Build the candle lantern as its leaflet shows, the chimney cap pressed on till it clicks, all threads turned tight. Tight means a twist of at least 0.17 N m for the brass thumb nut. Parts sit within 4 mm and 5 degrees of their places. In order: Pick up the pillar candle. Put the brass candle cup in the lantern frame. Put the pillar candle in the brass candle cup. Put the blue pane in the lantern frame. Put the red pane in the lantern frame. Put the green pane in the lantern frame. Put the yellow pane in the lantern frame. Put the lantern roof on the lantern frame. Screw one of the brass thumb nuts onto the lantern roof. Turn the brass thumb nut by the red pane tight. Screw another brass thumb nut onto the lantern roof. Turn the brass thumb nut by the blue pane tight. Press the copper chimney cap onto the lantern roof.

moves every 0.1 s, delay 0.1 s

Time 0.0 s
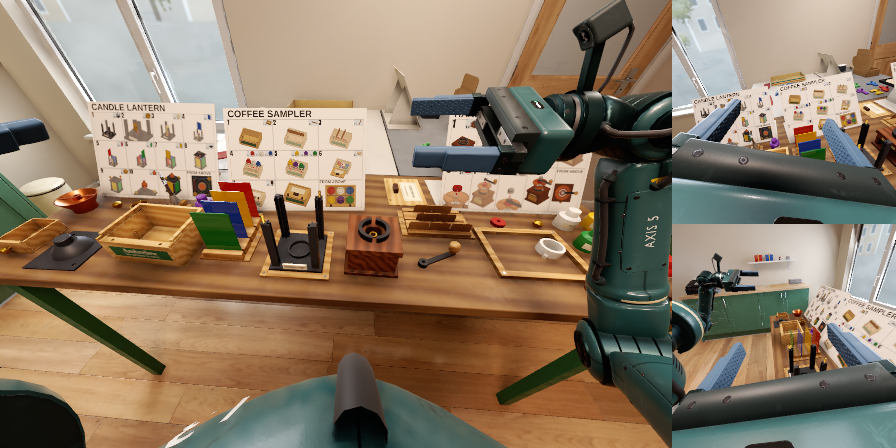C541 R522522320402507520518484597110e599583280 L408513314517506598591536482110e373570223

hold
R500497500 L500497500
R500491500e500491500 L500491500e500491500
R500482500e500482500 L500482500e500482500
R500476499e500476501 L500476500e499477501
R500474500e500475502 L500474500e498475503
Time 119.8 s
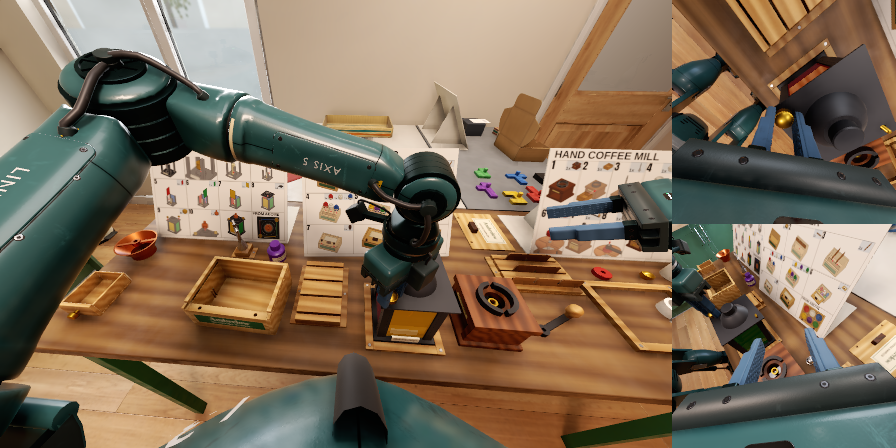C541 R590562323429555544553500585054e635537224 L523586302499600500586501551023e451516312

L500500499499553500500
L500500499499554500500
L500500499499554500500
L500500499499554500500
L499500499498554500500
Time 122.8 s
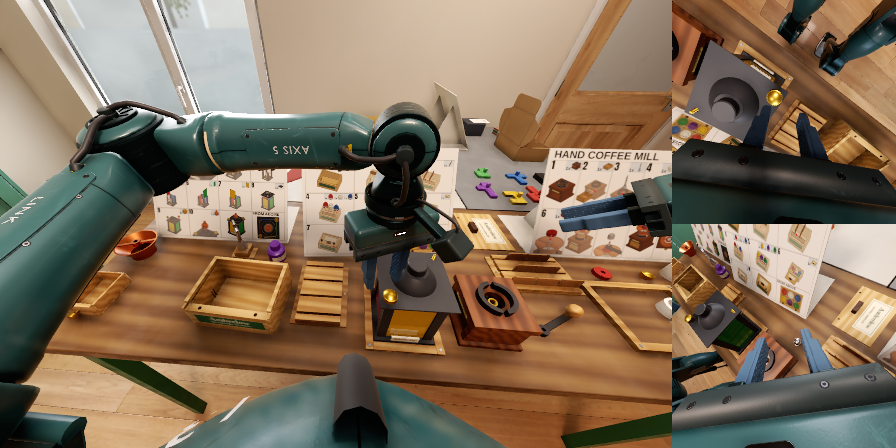C541 R602564328444569545569510572044e635539229 L517574304504600495406502467036e442527315

R527505511487514494500 L470496508493485494500
R526505510487514494500 L470497508492485494500
R527505510488513493500 L470497508492484495500
R527504510488513493500 L470497508493484495500
R527504510487514493500 L470496508493484495500
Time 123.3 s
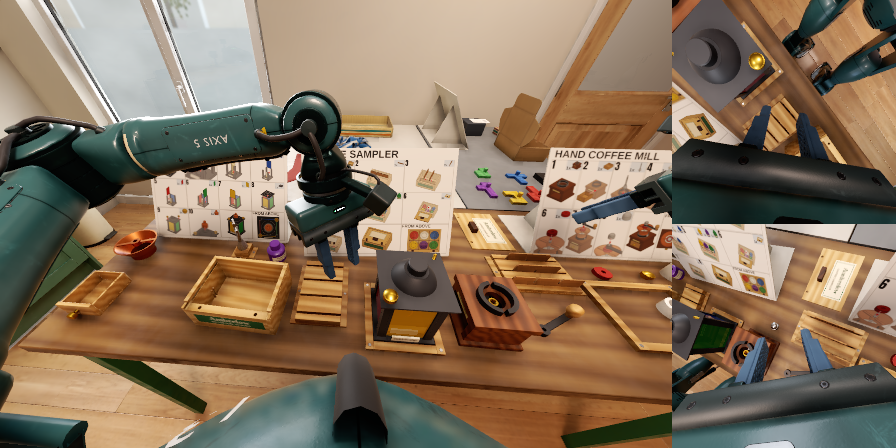C541 R616566334463585539585514550044e635541239 L501571308518597484419505441036e420531312

R526504510487513493500 L470496508492485494500
R526504510488513494500 L470496509492485494500
R526504509488513494500 L470497509493484495500
R527505509487513493500 L470496509494484494500
R526504509487513493500 L471496509494485494500
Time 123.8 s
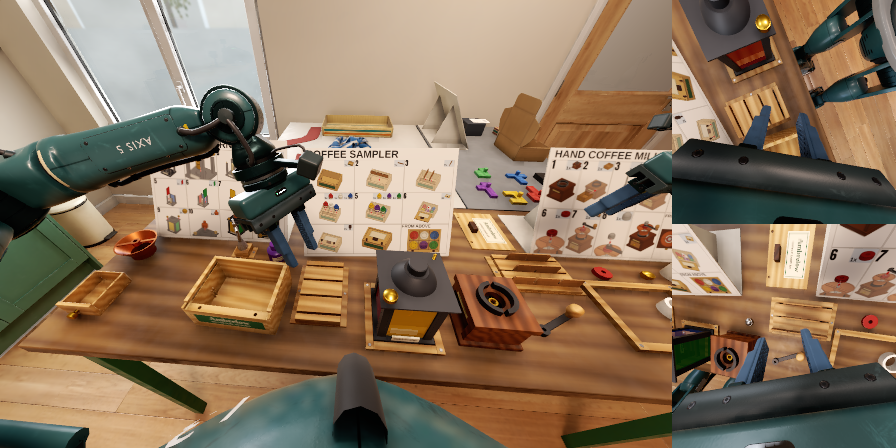C541 R630568339481595525596513524044e632542254 L485569312534592480440504420036e399536302

R526504509488513493500 L471496510495485493500
R526504509488513493500 L471496511496485493500
R526503509488513493500 L470496510496484492500
R524503508488512493500 L470496511497484492500e473502467
R515502505492508495500 L470496511499485492500e476501466
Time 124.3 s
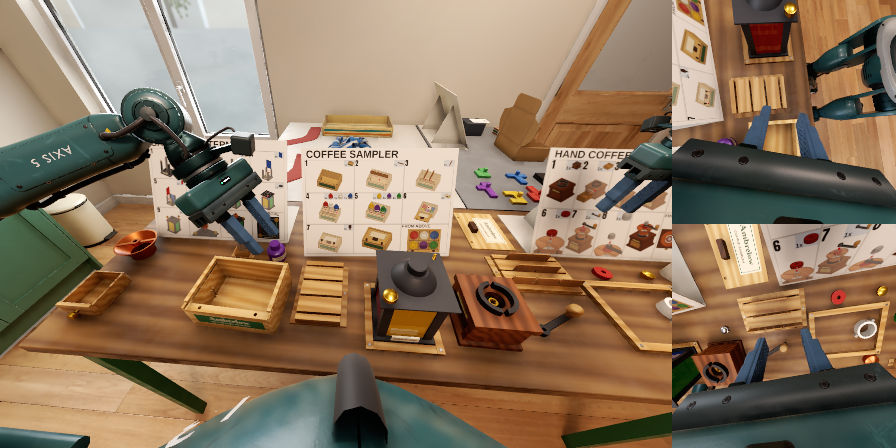C541 R644570344497600505600503498044e623538272 L469567318552584484466503406036e383540286

L471496512500485491500e478501465
L471496511500484491500
L470495512500484491500
L469495512500484491500
L469495513500485491500
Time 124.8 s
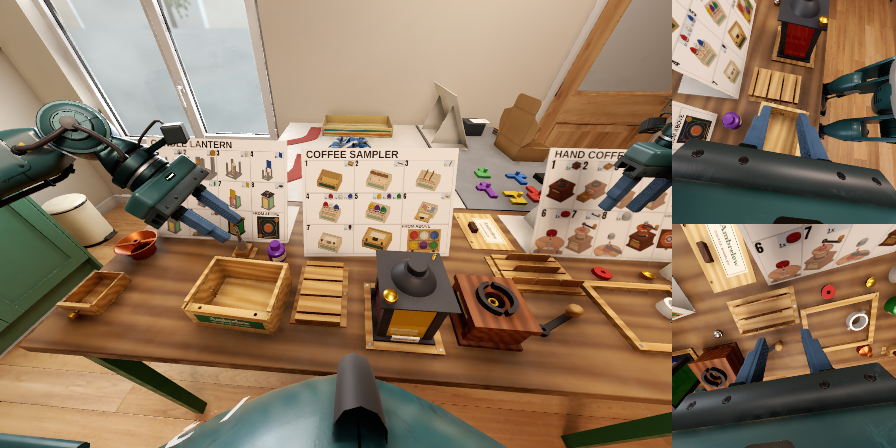C541 R647570345500600500600500493044e619535278 L453564324567574501495506400036e372540267

L469496513499485491500
L469496512499484491500
L469496512500484491500
L469495512500484491500
L468495513500484491500
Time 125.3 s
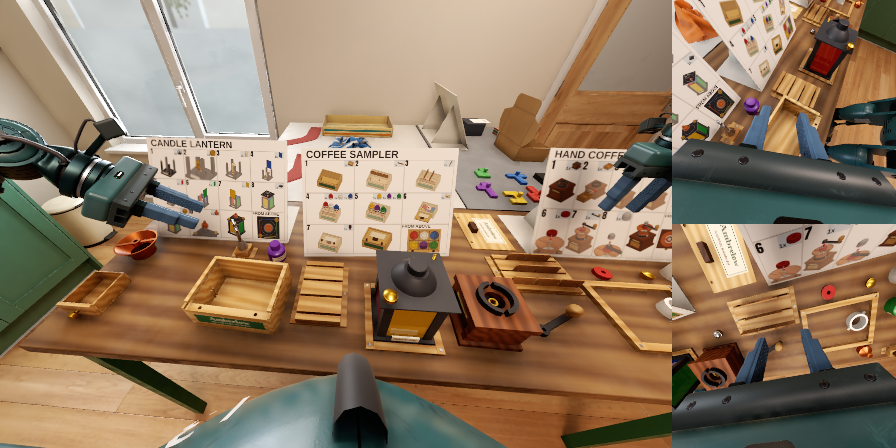C541 R647570345500600500600500493044e619535278 L436562331576562522524504403036e367540251

L470496512500485492500
L481498507500491495500
L493499503
hold
hold
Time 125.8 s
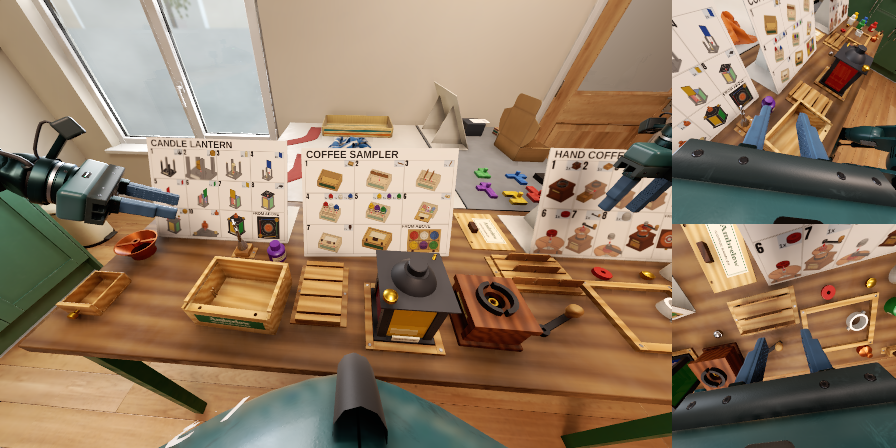C541 R647570345500600500600500493044e619535278 L426560335577554534541500409036e366538243

hold
hold
L501500500
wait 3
B500499500
B500495500
B500491500
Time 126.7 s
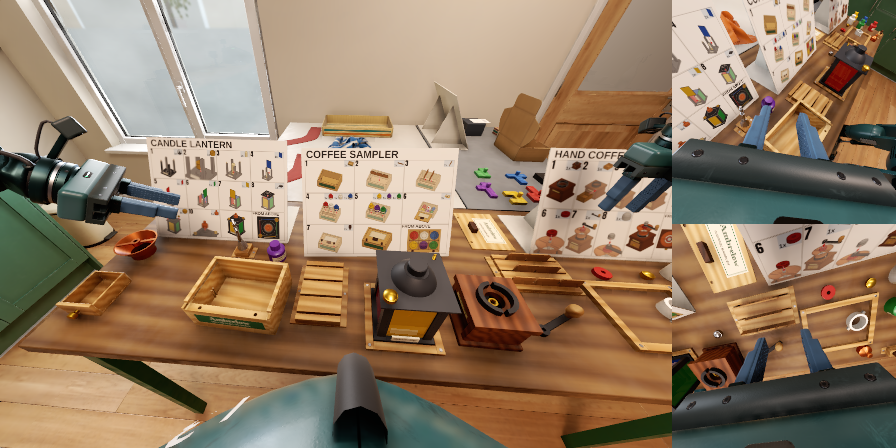C541 R647570345500600500600500493044e619535278 L426560335576555534541501409036e366538243

B500486500
B500481500
B500476501
B500473501
B499470501
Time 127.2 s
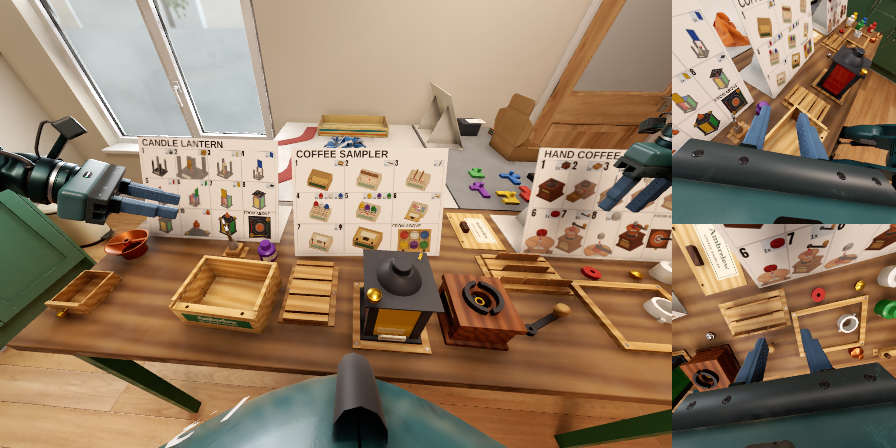C541 R647570345500600500600500493044e619535278 L426560335577554534541501409036e366538243

B499467500
L501500499 B500465500
B500463500
B500462501
B500462501
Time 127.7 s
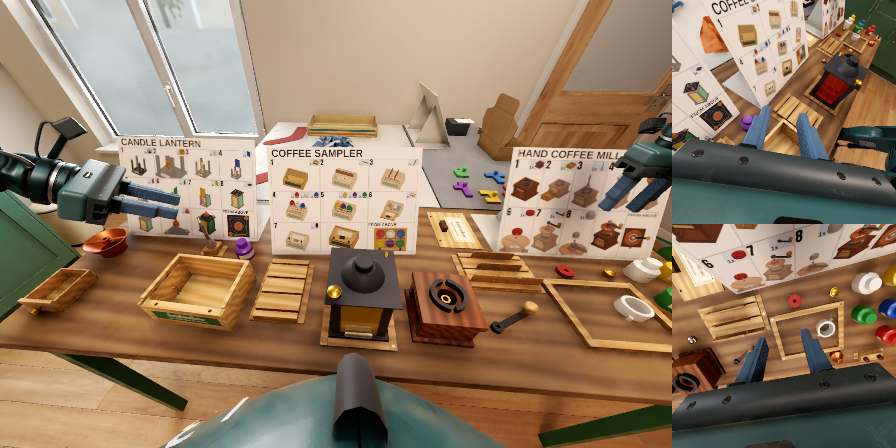C541 R647570345500600500600500493044e619535278 L427560334576555534541501409036e366538243

B500462501
B500463501
B500465501
B499468500
B499471500
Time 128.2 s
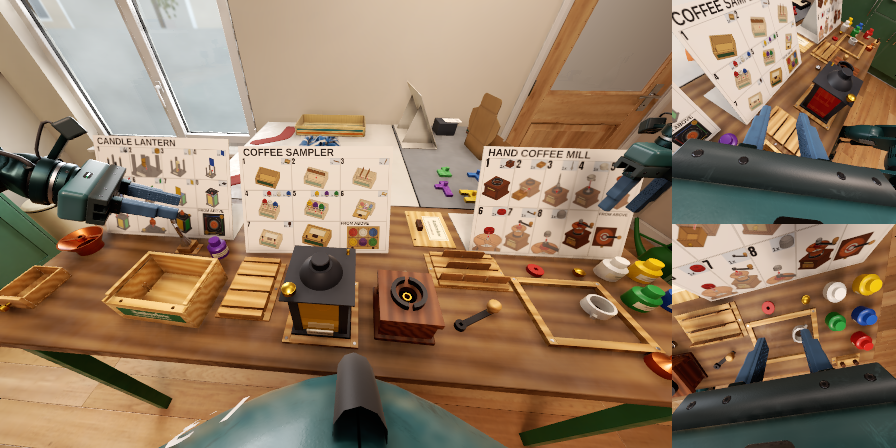C541 R647571345500600500600500493044e619535278 L427560334576555534541501409036e366538243

B500474500
B500478500
B500482500
B500487501
B500492501
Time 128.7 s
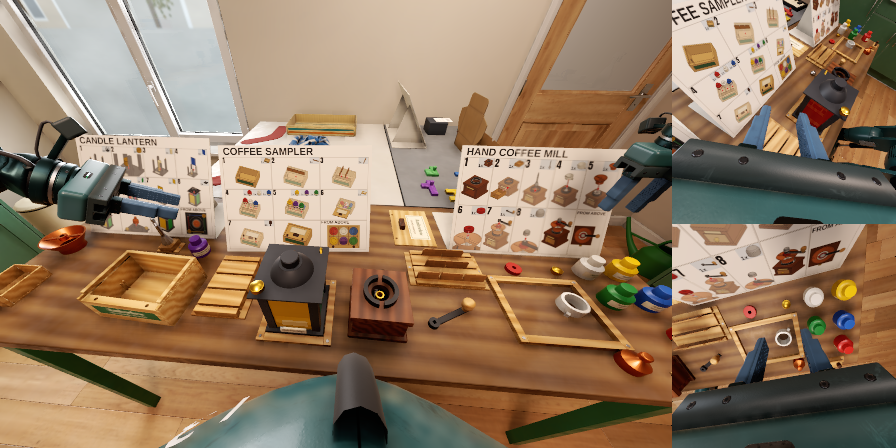C541 R647571345500600500600500493044e619535278 L427560334576555534541501409036e366538243

B500496500
hold
hold
hold
R500517500
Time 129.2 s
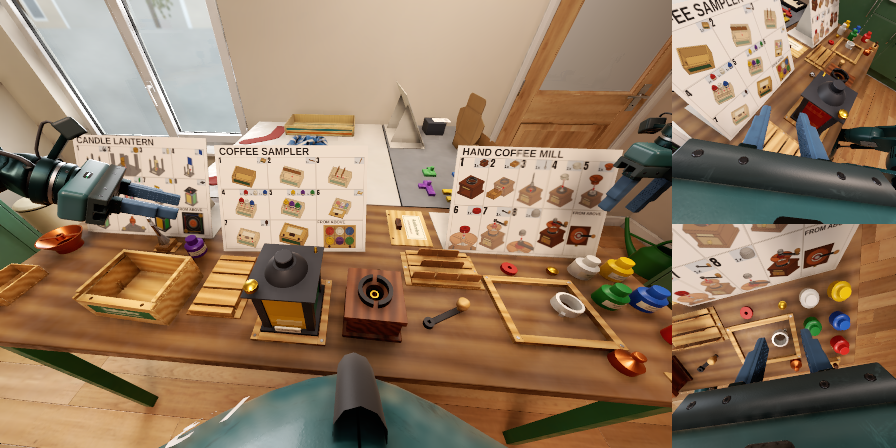C541 R647570345500600500600500493044e619535278 L427560334576555534541501409036e366538243

R499535500
R500543500
R499543500
R499542501
R499542501
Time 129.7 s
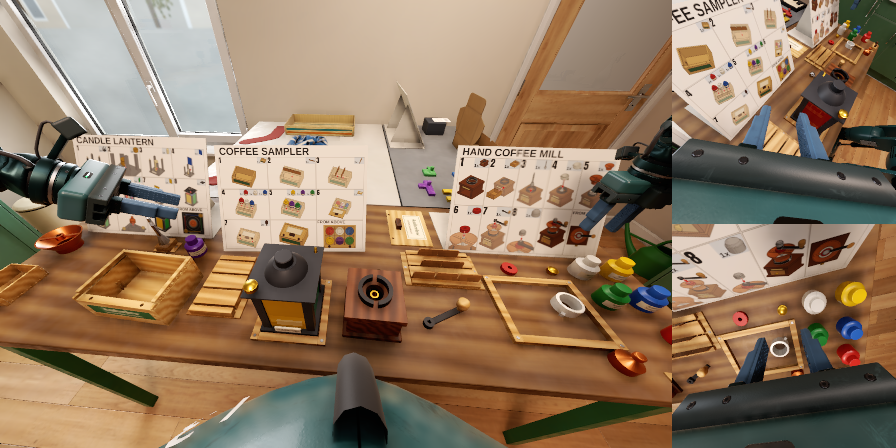C541 R646587345500600500600500493044e621543275 L427560334576555534541501409036e366538243

R499542500
R499542500
R499542500
R499540501
R499525501
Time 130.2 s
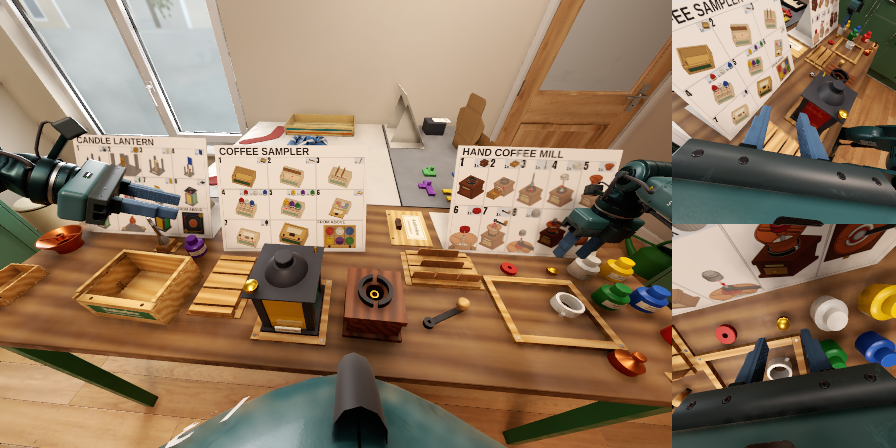C541 R646609345500600500600500493044e621552275 L427560334576555534541501409036e366538243

R500508500
hold
hold
R500507500
R500515499
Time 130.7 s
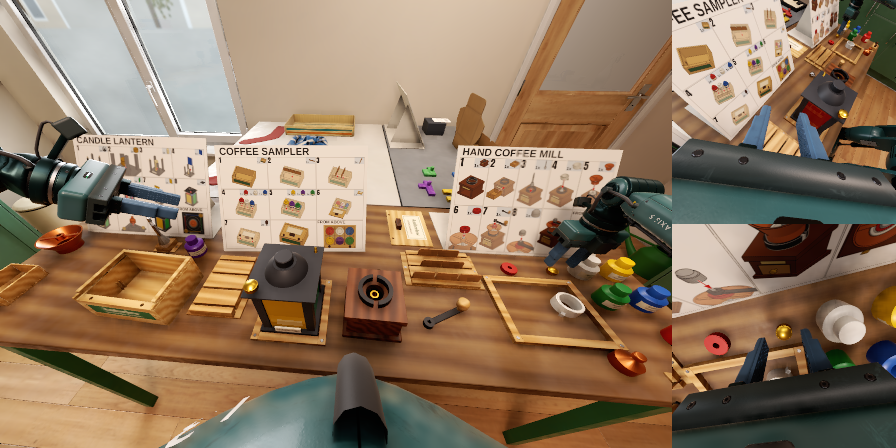C541 R645616345500600500600500493044e620554275 L427560334576555534541501409036e366538243

R500519499
R500517499
R500510500
R500504500
hold
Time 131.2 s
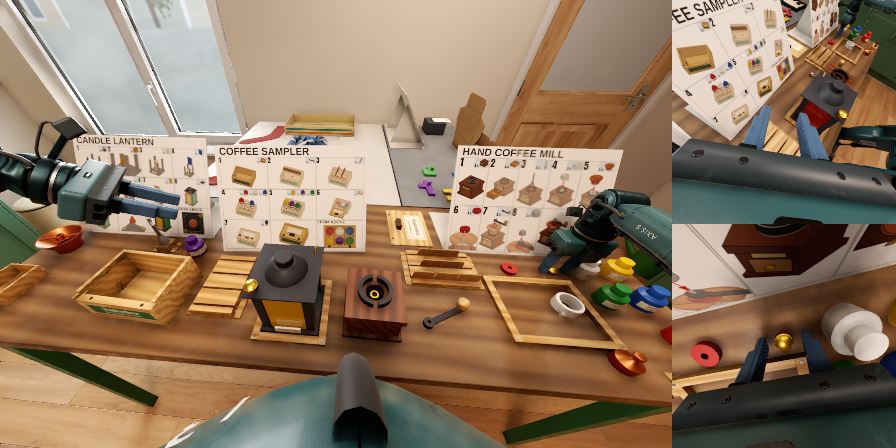C541 R645623345500600500600500493044e618557276 L427560334576555534541501409036e366538243

R500500500500500500460
R500500500500500500460
R500500500500500500460
R500500500500500500466
hold
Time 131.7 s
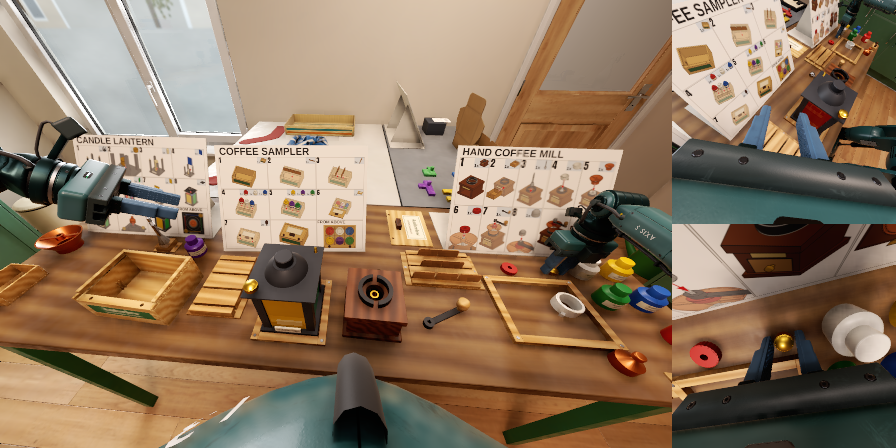C541 R645624345500600500600500493025e618557276 L427560334576555534541501409036e366538243

hold
hold
hold
R500479500
R500457500
R500447500
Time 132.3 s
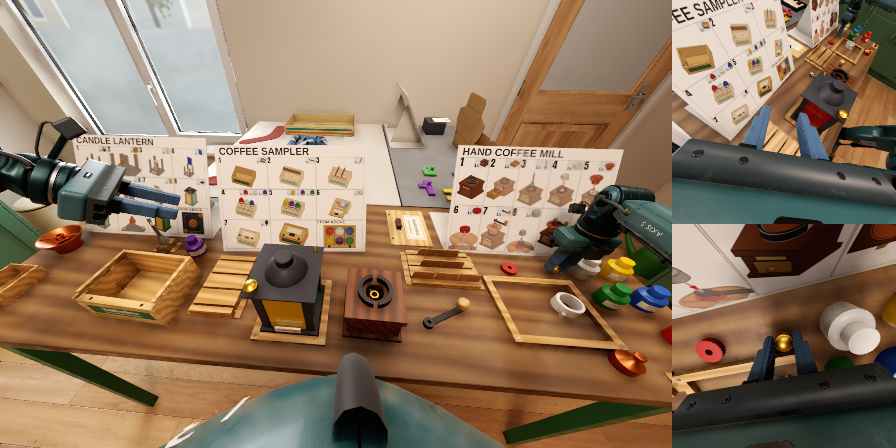C541 R645618345500600500600500493024e619556275 L427560334576555534541500409036e366538243

R499449500
R496453500500498500500
R491458499500496500500
R485464498500494500500
R480470498500491500500
